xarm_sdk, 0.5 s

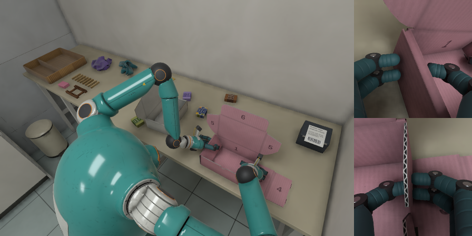R 528 -278 14, 65 17 -74, 23 -97 -2, 0, tips 0 -11 129, 12 5 130, -12 5 130. L 477 -70 41, 81 -33 -49, -14 -92 38, 33, tips 0 26 129, 12 -25 131, -12 -24 130. Base. Camera 19 -471 855, 38 59 -71, 78 -61 -10
right.set_servo_cartesian([528.3, -277.7, 13.7, -178.3, -42.1, 11.9])
right.set_gripper_position(0)
right.move_thumb(0.0, -10.9, 129.3)
right.move_index(11.5, 4.9, 129.8)
right.move_middle(-11.5, 4.8, 129.8)
left.set_servo_cartesian([477.4, -69.5, 40.8, 142.7, -51.6, 22.2])
left.set_gripper_position(222)
left.move_thumb(0.0, 25.8, 129.1)
left.move_index(11.5, -24.7, 130.8)
left.move_middle(-11.5, -23.8, 130.0)
base.move(0.0, 0.0, 0.0)

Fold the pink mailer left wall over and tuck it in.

right.set_servo_cartesian([527.9, -278.2, 6.8, -178.1, -42.8, 11.7])
right.move_thumb(0.0, -7.1, 127.6)
right.move_index(11.5, -0.2, 126.6)
right.move_middle(-11.5, 1.6, 128.2)
left.set_servo_cartesian([477.4, -69.7, 38.8, 142.8, -51.6, 22.0])
left.set_gripper_position(215)
left.move_thumb(0.0, 24.0, 128.2)
left.move_index(11.5, -24.1, 130.7)
left.move_middle(-11.5, -24.3, 130.3)
base.move(0.0, 0.1, 0.0)
